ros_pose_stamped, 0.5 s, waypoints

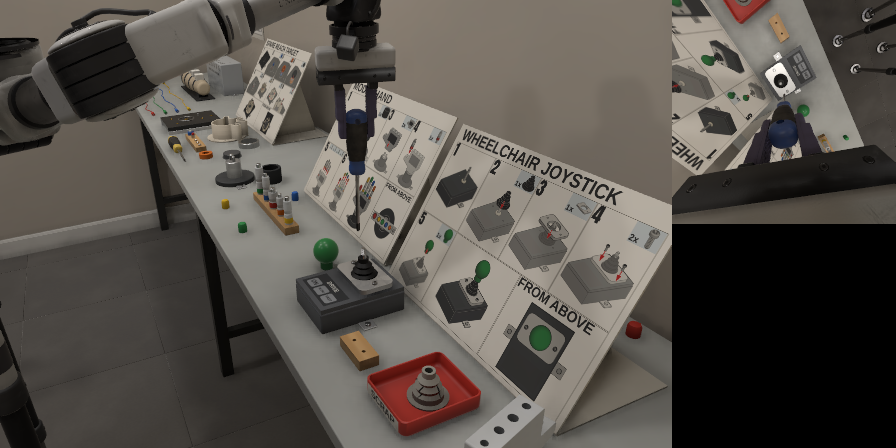R 667 -306 297, 0 1 -100, -88 48 0, 31. Base. Camera 172 -987 541, 50 75 -43, 82 -57 -4
pose: {position: {x: 0.6671, y: -0.3058, z: 0.2965}, orientation: {x: -0.509, y: 0.861, z: 0.002, w: 0.003}}
gripper: {position: 0.0310}
base: {forward: 0.0000, left: 0.0000, turn_left: 0.000}

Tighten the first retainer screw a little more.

pose: {position: {x: 0.6703, y: -0.2907, z: 0.2710}, orientation: {x: -0.875, y: 0.484, z: 0.002, w: 0.005}}
gripper: {position: 0.0224}
base: {forward: 0.0000, left: 0.0001, turn_left: 0.000}
